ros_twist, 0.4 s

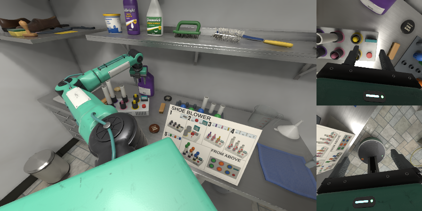R 499 -39 358, 0 0 -100, 0 -100 0, 110. L 286 812 249, 12 23 -96, 88 -47 0, 55. Base. Head 65 40. Camera 90 80 656, 32 69 -65, 91 -42 0

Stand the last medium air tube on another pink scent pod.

right_twist: {linear: {x: 0.000, y: 0.000, z: 0.000}, angular: {x: 0.00, y: 0.00, z: 0.00}}
right_gripper: {position: 0.110}
left_twist: {linear: {x: 0.208, y: -0.121, z: -0.034}, angular: {x: -0.01, y: 0.01, z: -0.11}}
left_gripper: {position: 0.055}
cmd_vel: {linear: {x: 0.000, y: 0.000}, angular: {z: 0.000}}
head: {pan: 0.00, tilt: 0.00}
